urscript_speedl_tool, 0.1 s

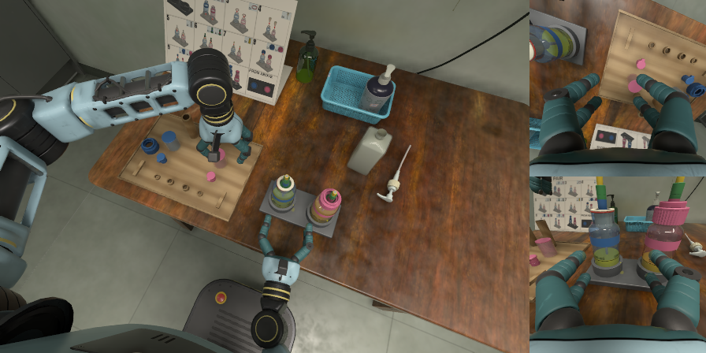R 59 630 151, 20 10 97, 98 0 -21, 83, tips 19 -50 131, 19 49 131, -19 49 131, -19 -50 132. L -84 530 305, 0 100 -2, -100 0 8, 48, tips 18 32 131, 19 -32 131, -19 -32 131, -19 32 131. Base. Camera 711, 1 91 41, 100 -1 0

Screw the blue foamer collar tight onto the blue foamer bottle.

speedl(in_tool([0.001, -0.070, 0.092, -0.09, 0.00, 0.00]), a=5) # right
rq_move(66) # right
set_thumb([0.000, 0.000, 0.000]) # right
set_index([0.000, 0.000, 0.000]) # right
set_middle([0.000, 0.000, 0.000]) # right
set_ring([0.000, 0.000, 0.000]) # right
speedl(in_tool([-0.117, 0.206, 0.061, 0.04, -0.04, -1.01]), a=5) # left
rq_move(145) # left
set_thumb([0.000, 0.000, 0.000]) # left
set_index([0.000, 0.000, 0.000]) # left
set_middle([0.000, 0.000, 0.000]) # left
set_ring([0.000, 0.000, 0.000]) # left
set_base([0.000, 0.000, 0.00])
